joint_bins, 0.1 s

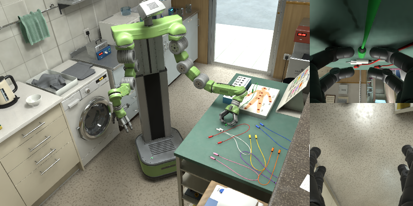R joints 26 -36 94 56 115 156 59, 397 -342 911, -2 3 -100, 87 48 0, 126, tips 18 -74 147, 18 74 147, -18 74 147, -18 -74 147. L joints 40 17 23 53 89 -124 -141, 552 362 814, 37 -62 -70, 86 51 1, 21, tips 18 19 130, 18 -18 130, -18 -19 130, -18 19 131. Torso joints 681. Base. Camera 1903 -424 2111, -80 17 -57, 27 96 -9

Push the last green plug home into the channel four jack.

128 128 128 128 128 128 128 255 128 128 128 128 128 128 128 128 128 128 128 128 128 128 128 128 128 128 128 37 128 125 127 128 130 128 128 131 128 128 125 128 128 128 128 128
